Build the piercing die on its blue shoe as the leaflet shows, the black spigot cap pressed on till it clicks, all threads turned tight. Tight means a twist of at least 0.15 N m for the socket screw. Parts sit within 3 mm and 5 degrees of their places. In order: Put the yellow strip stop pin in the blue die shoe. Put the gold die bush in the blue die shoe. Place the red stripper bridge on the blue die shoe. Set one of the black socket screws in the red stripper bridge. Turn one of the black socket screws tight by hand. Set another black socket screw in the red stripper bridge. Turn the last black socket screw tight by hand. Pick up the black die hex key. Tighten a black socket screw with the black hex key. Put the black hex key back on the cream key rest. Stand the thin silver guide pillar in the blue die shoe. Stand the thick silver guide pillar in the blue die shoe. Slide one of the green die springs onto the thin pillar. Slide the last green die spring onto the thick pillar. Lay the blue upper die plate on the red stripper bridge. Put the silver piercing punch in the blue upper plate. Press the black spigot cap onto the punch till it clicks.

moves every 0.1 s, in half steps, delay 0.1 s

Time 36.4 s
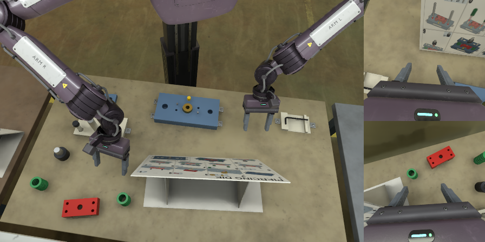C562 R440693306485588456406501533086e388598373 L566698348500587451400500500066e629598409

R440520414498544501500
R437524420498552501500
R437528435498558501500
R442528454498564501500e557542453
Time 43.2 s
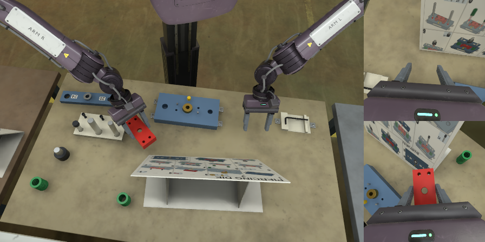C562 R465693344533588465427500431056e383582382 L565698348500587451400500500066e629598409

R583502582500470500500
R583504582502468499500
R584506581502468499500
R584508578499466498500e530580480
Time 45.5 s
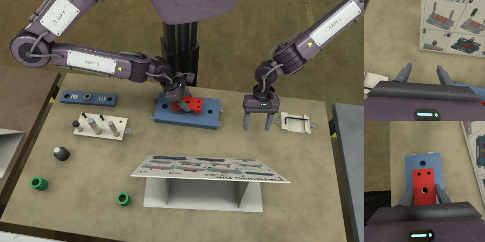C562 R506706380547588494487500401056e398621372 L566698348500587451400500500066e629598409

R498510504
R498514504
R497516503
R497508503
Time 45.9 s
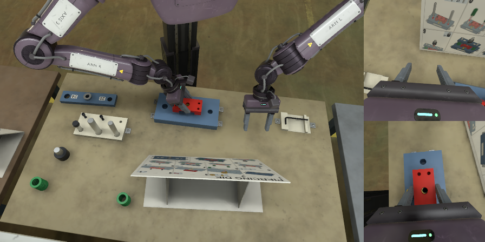C562 R506710380547588494487500401056e399623373 L566698348500587451400500500066e629598409

hold
hold
R500500503500500500510
hold
hold
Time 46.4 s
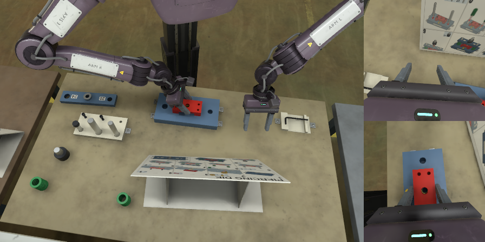C562 R506711380547588494488500401056e400623373 L566698348500587451400500500066e629598409

hold
hold
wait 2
R498500501 L500498503
hold
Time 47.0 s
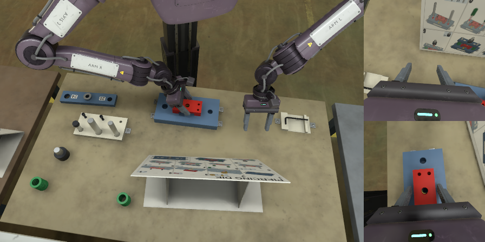C562 R506711380547588494488500401066e400623373 L566698348500587451400500500066e629598409

hold
R487476503498502501500
R474456503500506503500
R463454496502518506500
R459462487502530509500
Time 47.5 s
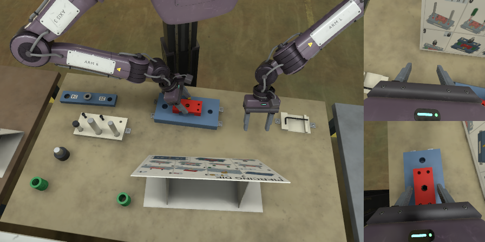C562 R503707380546589493485500401066e397619373 L566698348500587451400500500066e629598409

R453476474502534509500
R447490463503534510500
R443500456504534512500
R440504448503536510500
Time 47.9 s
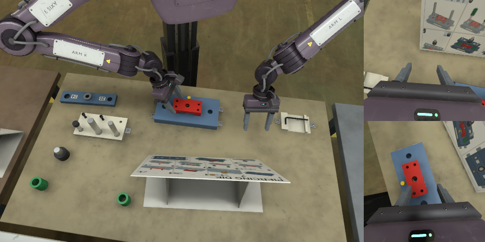C562 R492701375537592485462501407066e392611375 L566698348500587451400500500066e629598409

R437510445505534509500
R437510448505534509500
R438508450506534511500
R441506453508534509500
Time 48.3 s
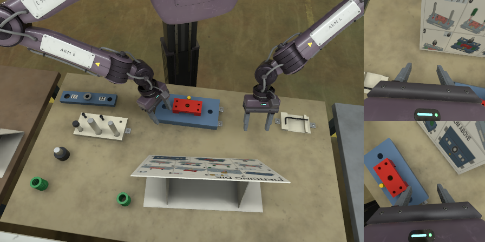C562 R479703363526595480439500421066e389604375 L566698348500587451400500500066e629598409

R449502459508532506500
R458500470505526506500
R476498483503514503500
R492498496
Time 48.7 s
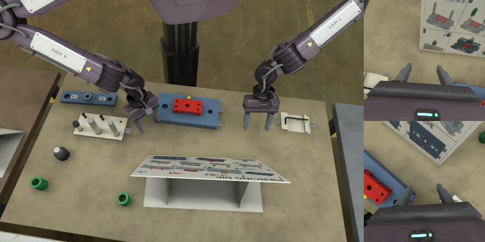C562 R468704353516597481422500437066e388600375 L566698348500587451400500500066e629598409

hold
hold
hold
hold
B496500500
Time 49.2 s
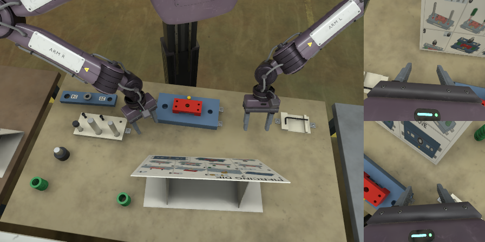C562 R466703352515597481421500439066e388599375 L566698348500587451400500500066e629598409

B486500500
B471499500
B458498500
B448497501
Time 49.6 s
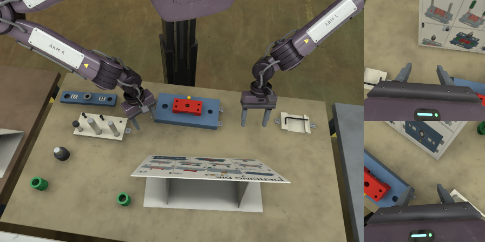C562 R464704359515597481421501439066e385599381 L563699355500587451400500500066e627598415

B444497501
B444497500
B448498500
B457498501
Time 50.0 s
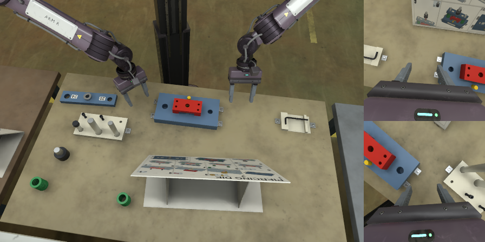C562 R455703385515597481421500439066e377599403 L554698380500587450400500500066e619598438

B469499501
B484499500
hold
hold
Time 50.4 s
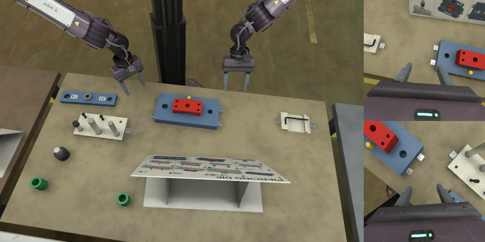C562 R451703395515597480421500438066e373600417 L550698391500587450400500500066e614598451

hold
hold
hold
hold
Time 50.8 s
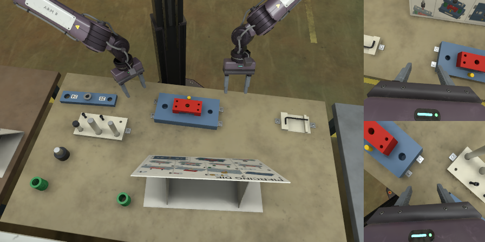C562 R452704393515597481421500438066e372600416 L551699389500587451400500500066e614598451

hold
hold
hold
hold
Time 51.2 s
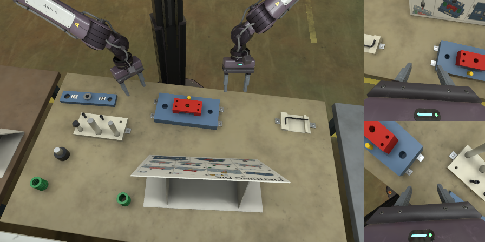C562 R451704394515597481421500438066e372600416 L550698390500587451400500500066e614598451

R476496486503514503500 L525502495503480500500
R451490468507528505477 L552504491503460500460
R431484450511538507500 L573504482504450502500
R419478439512542506500 L586504476507446502500
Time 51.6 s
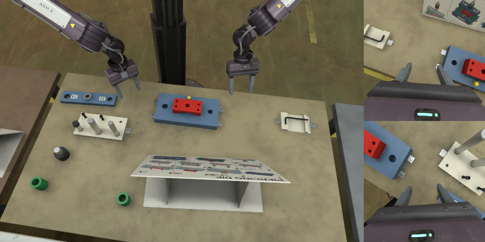C562 R444702389510598483413500450066e372597417 L558699388509588453402500480066e614599451

R415472437512544506500 L595504474507448502500
R415472437514544504500 L597502473506450501500
R422484442515546503500 L596500476504452502500
R432498452515548503500 L595500477504456502500e496496488
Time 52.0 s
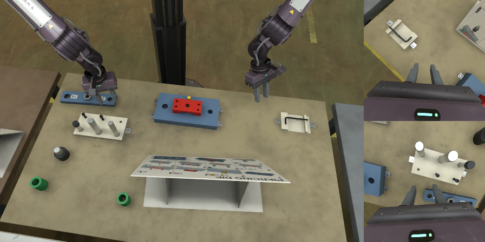C562 R425697374502600491402501482043e370591418 L579700381524590464417500444026e613601451

R458518470513542503500 L595502477504456502500e493496482
R479532486510534502500 L592504474503456503500
R493526498506518501500 L593506475503452503500
L590510478504450505500
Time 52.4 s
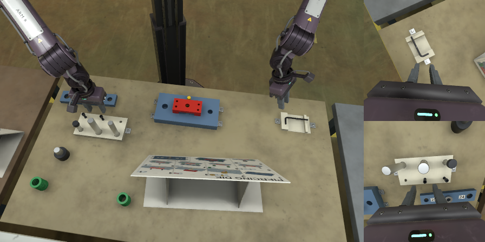C562 R417702368500600500401500512043e372595415 L600701375532592477442500419026e612600449

L580518484502446506500
L568526488501444504500
R500498503500500500500 L546532493501448504500
L526532500501456504500
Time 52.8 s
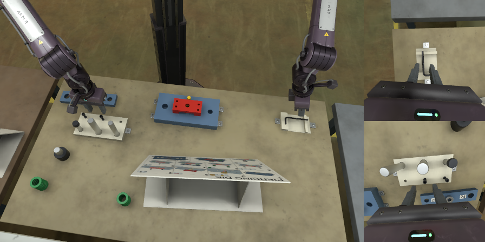C562 R417702368500600500401500512043e372595415 L616706371535593493480500402026e607604442

L510520502501476502500
L503504503500492500500
hold
hold
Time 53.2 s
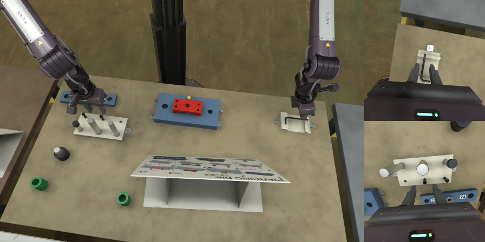C562 R417702368500600500401500512043e372595415 L618710371534594499496500400026e602608437

hold
L501500502
R500498500
R500498500
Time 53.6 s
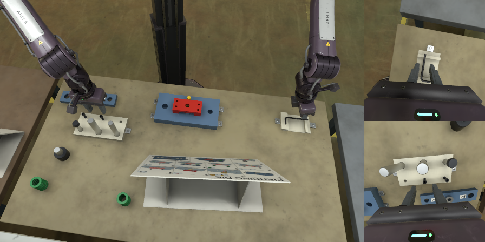C562 R417702368500600500401500512043e372595415 L618710371534594499496500400026e602608437

hold
hold
R500514503
R500532503
R501540504
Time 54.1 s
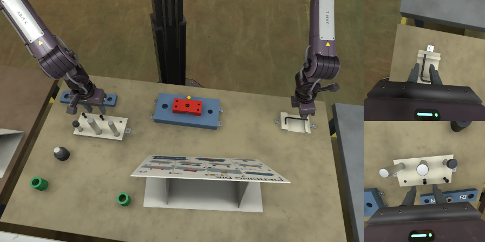C562 R417703368500600500401500512043e372596415 L618710371534594499496500400026e602608437

R499540506498502501500
R499536506
R500528503
R501516502
